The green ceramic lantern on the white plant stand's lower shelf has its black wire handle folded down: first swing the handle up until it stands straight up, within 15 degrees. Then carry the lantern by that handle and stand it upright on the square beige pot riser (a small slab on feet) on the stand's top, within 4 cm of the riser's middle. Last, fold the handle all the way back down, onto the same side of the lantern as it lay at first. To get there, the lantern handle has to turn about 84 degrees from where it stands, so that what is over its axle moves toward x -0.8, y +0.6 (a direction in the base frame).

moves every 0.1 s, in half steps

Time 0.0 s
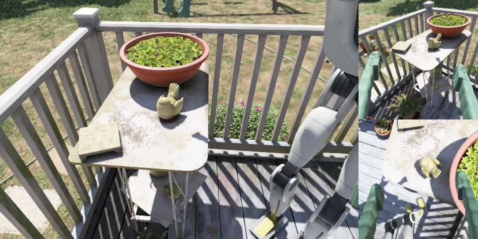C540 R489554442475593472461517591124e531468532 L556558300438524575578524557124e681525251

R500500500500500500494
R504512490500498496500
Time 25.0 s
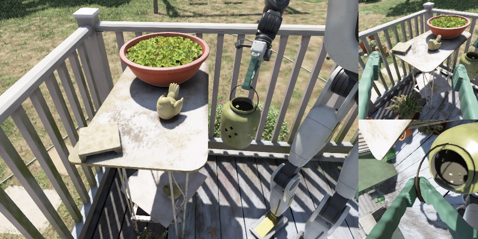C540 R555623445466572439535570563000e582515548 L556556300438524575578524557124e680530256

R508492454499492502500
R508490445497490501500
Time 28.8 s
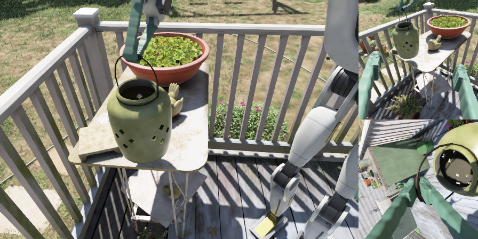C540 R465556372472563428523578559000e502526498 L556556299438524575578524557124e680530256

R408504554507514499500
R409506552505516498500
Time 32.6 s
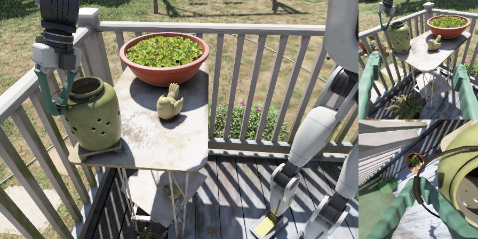C540 R413594372478591466548540578000e488518441 L556556300438524575578524557124e680530256

hold
hold
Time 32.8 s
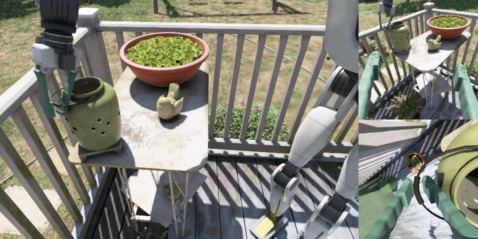C540 R413594372478592466548540578022e488518441 L556556299438524575578524557124e680530256

hold
hold
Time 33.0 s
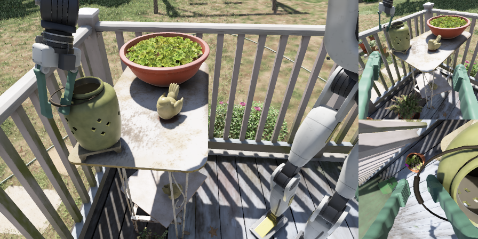C540 R413594372478591466548540578030e488518441 L556556300438524575578524557124e680530256

R502496501
R505480507
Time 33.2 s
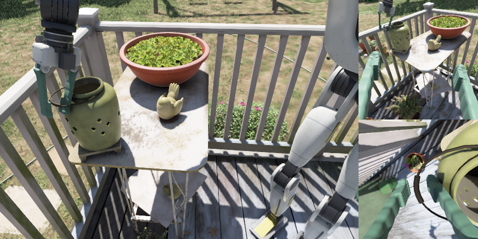C540 R413593372478591466548540578030e488518442 L556556300438524575578524557124e680530256

R507462516
R510450519
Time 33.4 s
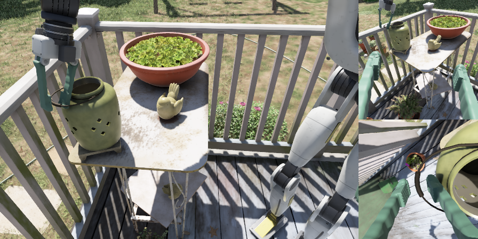C540 R414588374478591466548540578030e488517445 L556556300438524575578524557124e680530256

R512444523499500502514
R516434525495500504500
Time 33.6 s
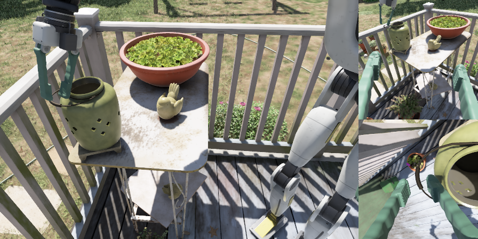C540 R416582377477591465547542578030e487516449 L556556300438524575578524557124e680530256

R518426526491500504532e495484570
R517418528488500505500e495468582
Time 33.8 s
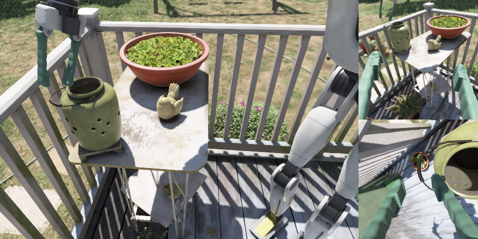C540 R418573380475589462546546576053e487515457 L556556299438524575578524557124e680530256

R520414530487500507529e498458589
R519420527487500507500e503456580
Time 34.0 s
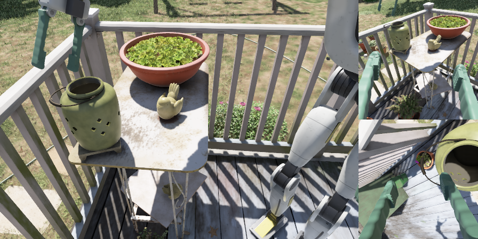C540 R420564383472586458545551573075e487511467 L556555300438524575578524557124e680531255

R515434522488500505506e505458565
R512454516492498502500e504468546
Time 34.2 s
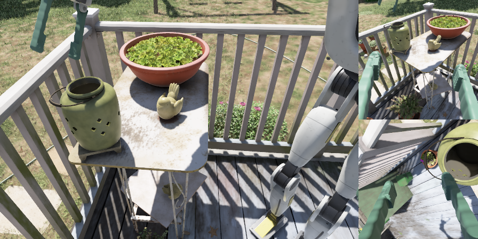C540 R421558385470584455544554572080e487506475 L556555300438524575578524557124e680530255

R508470511495498502500e503480527
R503484504e502490513
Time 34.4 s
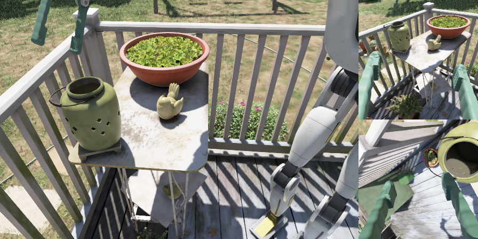C540 R422554386470583453543556571080e488504478 L556555300438524575578524557124e680531255

hold
hold
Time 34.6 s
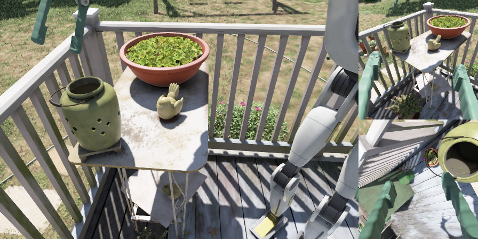C540 R422555386470583453544556571080e488504479 L556556300438524575578524557124e680531255

hold
R500498500
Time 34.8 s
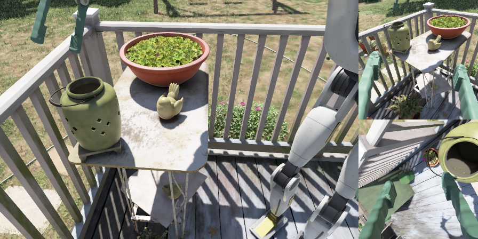C540 R422554386470583453543556571080e488504479 L556556300438524575578524557124e680531255

hold
hold
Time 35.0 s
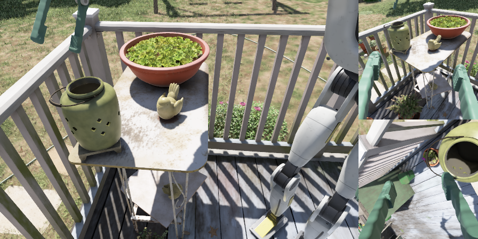C540 R422554386470583453543556571080e488504479 L556556300438524575578524557124e680531255

hold
hold
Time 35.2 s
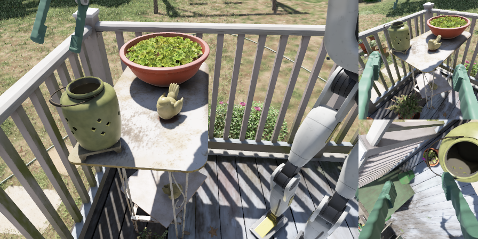C540 R422554386470583453543556571080e488504479 L556556300438524575578524557124e680531255

hold
hold
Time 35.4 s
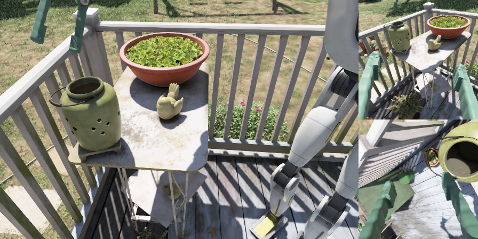C540 R422554386470583453543556571080e488504479 L556556300438524575578524557124e680531255

hold
hold
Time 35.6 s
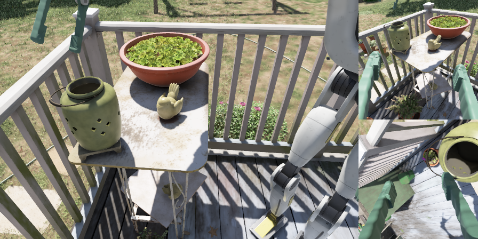C540 R422554386470583453543556571080e488504479 L556556300438524575578524557124e680531255

hold
hold
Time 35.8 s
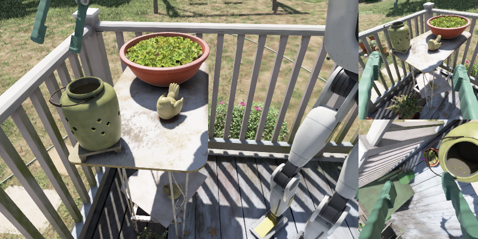C540 R422554386470583453543556571080e488504479 L556556300438524575578524557124e680531255

hold
hold
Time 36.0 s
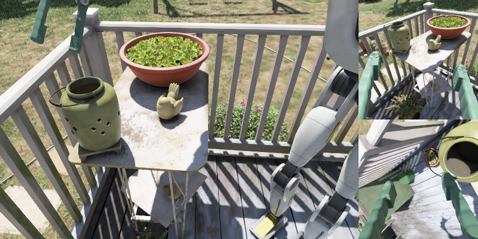C540 R422554386470583453543556571080e488504479 L556556300438524575578524557124e680531255

done
